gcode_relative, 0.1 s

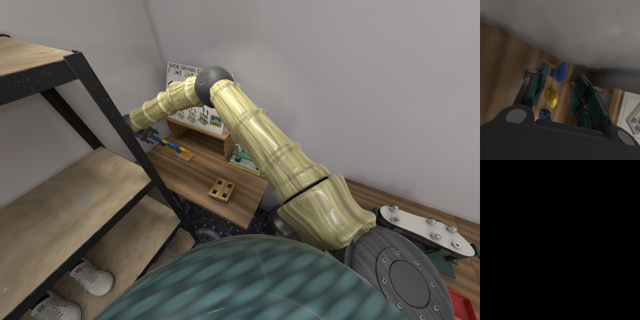R 1005 138 149, 61 -10 -78, 53 -69 50, 50. Base. Head -25 48. Camera 122 -33 754, 61 -28 -74, -41 -91 0

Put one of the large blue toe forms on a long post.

G91 G1 X2.5 Y-1.1 Z-3.2 A-0.1 B0.3 C0.0 S50.0
